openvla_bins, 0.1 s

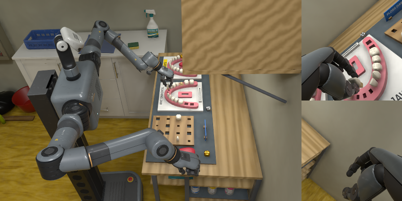R 148 275 1061, 9 73 68, 100 -7 -6, 13, tips 17 26 123, 25 66 125, 6 44 75, -13 40 67. L 112 -103 1761, 10 72 69, -99 -2 17, 2, tips 16 -33 123, 24 -58 125, 6 -45 63, -13 -42 57. Camera 1270, -9 -72 -69

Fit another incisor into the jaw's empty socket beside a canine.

128 128 128 128 128 128 35 128 128 128 128 128 128 128 128 128 128 128 128 130 128 139 128 130 129 0 128 128 128 128 128 128 128 128 128 128 128 128
